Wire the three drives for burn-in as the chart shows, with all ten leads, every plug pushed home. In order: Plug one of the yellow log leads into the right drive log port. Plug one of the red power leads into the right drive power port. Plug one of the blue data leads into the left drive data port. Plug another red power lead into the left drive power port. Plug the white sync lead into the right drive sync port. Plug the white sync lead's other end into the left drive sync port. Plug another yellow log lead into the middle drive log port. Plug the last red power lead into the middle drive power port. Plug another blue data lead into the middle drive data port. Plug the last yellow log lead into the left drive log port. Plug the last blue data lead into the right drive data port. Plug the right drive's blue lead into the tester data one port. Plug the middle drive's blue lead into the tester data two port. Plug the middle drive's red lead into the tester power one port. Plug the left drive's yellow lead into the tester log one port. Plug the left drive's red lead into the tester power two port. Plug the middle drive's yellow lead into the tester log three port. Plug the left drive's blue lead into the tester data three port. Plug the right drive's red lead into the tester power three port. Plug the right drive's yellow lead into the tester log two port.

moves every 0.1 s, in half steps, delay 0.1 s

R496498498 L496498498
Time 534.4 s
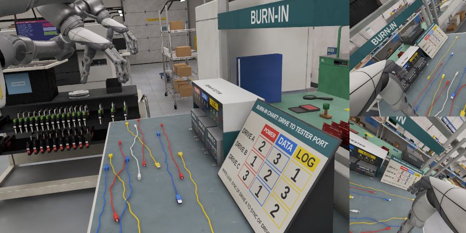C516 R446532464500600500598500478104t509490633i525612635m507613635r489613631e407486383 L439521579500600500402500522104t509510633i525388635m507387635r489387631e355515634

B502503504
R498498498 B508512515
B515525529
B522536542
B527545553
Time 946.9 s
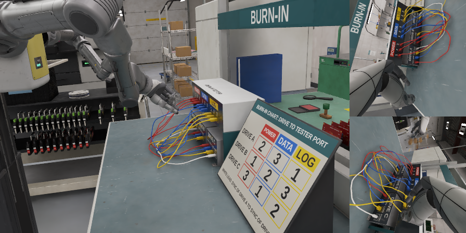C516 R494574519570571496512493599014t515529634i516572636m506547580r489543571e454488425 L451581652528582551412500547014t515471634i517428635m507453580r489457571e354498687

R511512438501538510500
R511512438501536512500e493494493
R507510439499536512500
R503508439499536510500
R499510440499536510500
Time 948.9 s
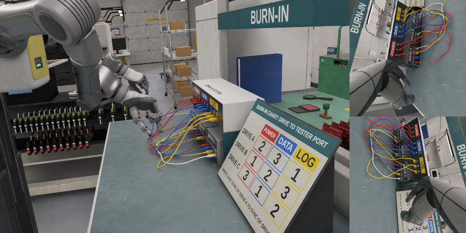C516 R477581484541582460570500572014t515529634i516572636m506547580r489543571e444490412 L451581652528582551412500547014t515471634i517428635m507453580r489457571e354499687

hold
hold
hold
hold
R498498498
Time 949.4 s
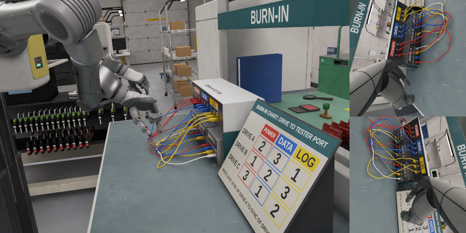C516 R477581484541582460570500572014t515529634i516572636m506547580r489543571e445490413 L451581652528582551412500547014t515471634i517428635m507453580r489457571e354499687

hold
hold
hold
hold
hold
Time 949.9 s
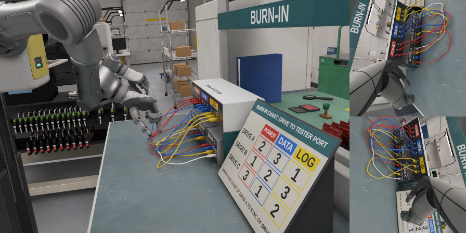C516 R477581484541582460570500572014t515529634i516572636m506547580r489543571e445490413 L451581652528582551412500547014t515471634i517428635m507453580r489457571e354499687

done
